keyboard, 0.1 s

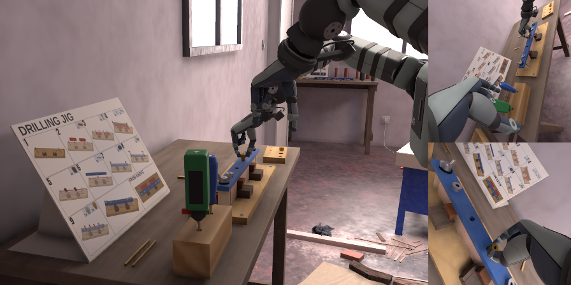R 82 330 1240, 1 100 0, -100 1 2, 6, tips 13 25 104, 13 49 106, 6 38 53, -8 35 47. L 105 149 781, 0 100 1, 69 1 -72, 48, tips 13 2 105, 12 -80 106, 5 -36 62, -9 -34 55. Base. Camera 432, 0 23 97, 100 0 0

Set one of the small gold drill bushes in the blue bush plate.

R> f2 x6 L> x1
